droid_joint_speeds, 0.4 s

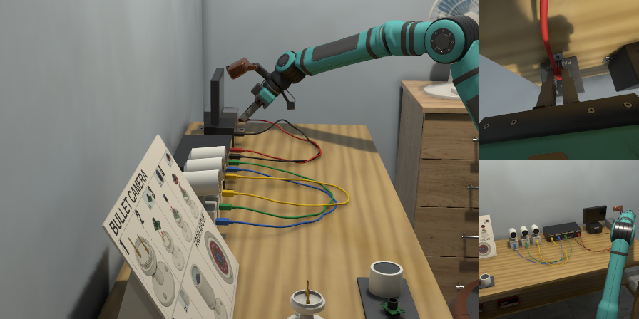R joints 17 29 81 38 42 -61, 1023 -198 45, 62 24 -75, -37 93 0, 11. Base. Camera 116 1821 617, 40 -86 -31, -91 -42 1

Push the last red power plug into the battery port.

[0.01, -0.02, 0.03, 0.02, 0.01, -0.02, 0.80, 0.000, 0.000, 0.002]
